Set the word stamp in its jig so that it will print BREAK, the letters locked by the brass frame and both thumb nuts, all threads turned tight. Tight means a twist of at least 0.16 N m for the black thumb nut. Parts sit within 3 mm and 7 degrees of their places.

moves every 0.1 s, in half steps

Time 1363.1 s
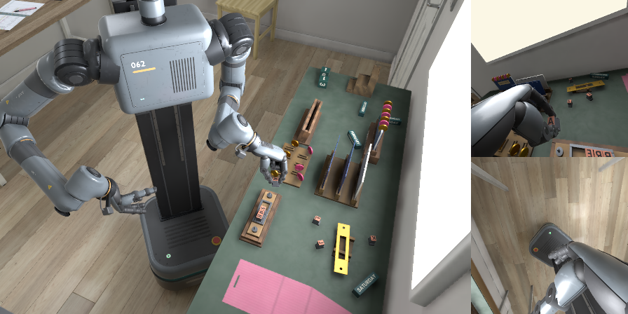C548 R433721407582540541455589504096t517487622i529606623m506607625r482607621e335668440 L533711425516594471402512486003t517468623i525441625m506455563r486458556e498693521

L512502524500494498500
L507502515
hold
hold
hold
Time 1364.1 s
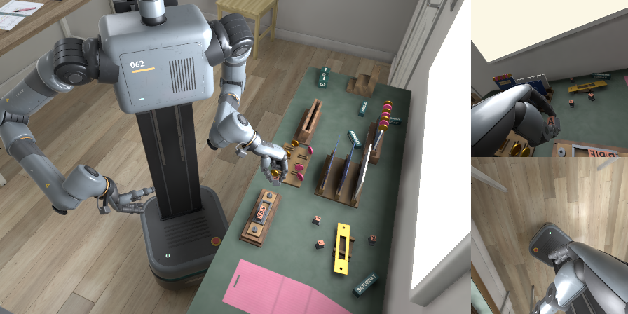C548 R430721408583540538455589506096t517487622i529606623m506607625r482607621e334668444 L533712424516594471402513488003t517468623i525441625m506455563r486458556e499691522

B500500448
B500500453
B500500468
hold
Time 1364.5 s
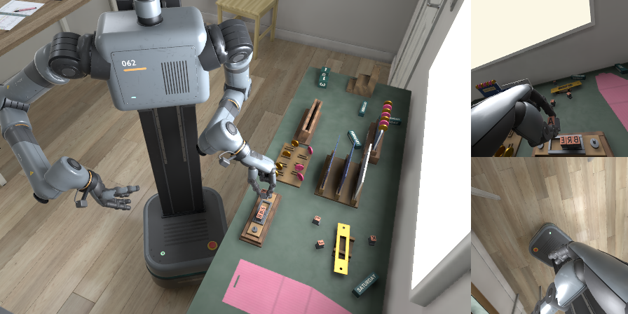C548 R419721410588540526456589512096t517487622i529606623m506607625r482607621e329668460 L523712411512594469401513501003t517468623i525441625m506455563r486458556e503692513

R504500499 L504500501
hold
hold
L498500500
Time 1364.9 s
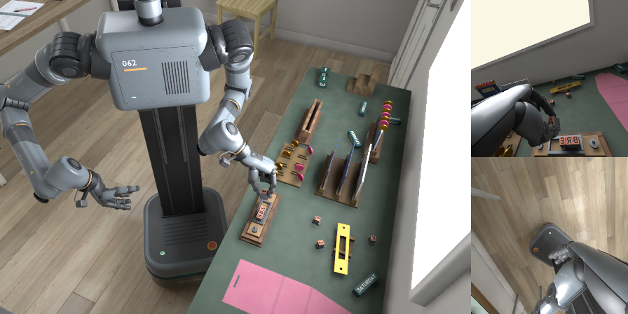C548 R420721410588540526456589512096t517487622i529606623m506607625r482607621e329668459 L523712412512594469401513501003t517468623i525441625m506455563r486458556e503691513

hold
hold
L500500498
L492498492500504502500
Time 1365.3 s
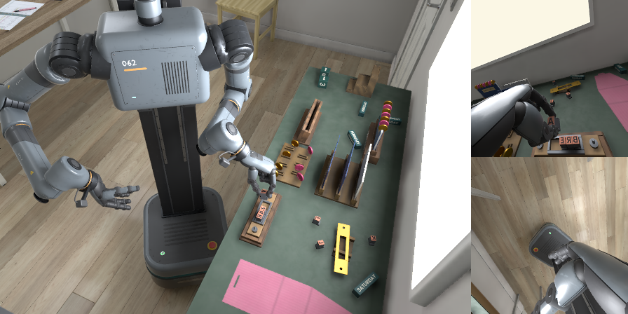C548 R420721410588540527456589512096t517487622i529606623m506607625r482607621e329668459 L523712412512594469401513501003t517468623i525441625m506455563r486458556e503692513

L482496484500508502500
L479498480500508502500
L479502482500508500500
L487502489
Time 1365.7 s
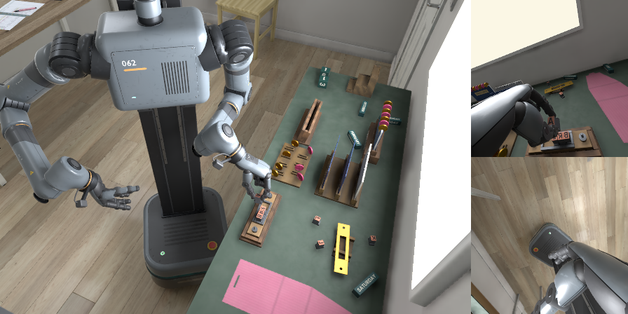C548 R420721410588540526456589512096t517487622i529606623m506607625r482607621e329668459 L519712408510594468401513507003t517468623i525441625m506455563r486458556e503693510

hold
hold
hold
B500500506
B500500520
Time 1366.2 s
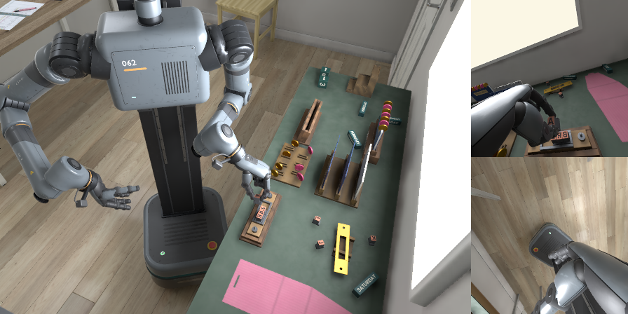C548 R420721410588540527456589512096t517487622i529606623m506607625r482607621e329668459 L519712408510594468401512507003t517468623i525441625m506455563r486458556e503693510

B500500538
B500500551
R504500499 B500500551
L502500502 B500500539
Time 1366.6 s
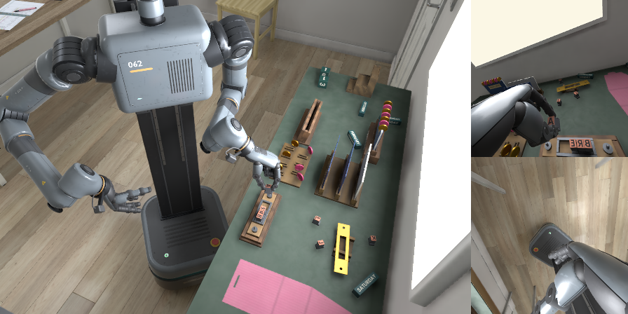C548 R430721407583540538455589506096t517487622i529606623m506607625r482607621e334668444 L528712419514594470401512494003t517468623i525441625m506455563r486458556e499693518

L500500500 B500500519
R496500501
hold
hold
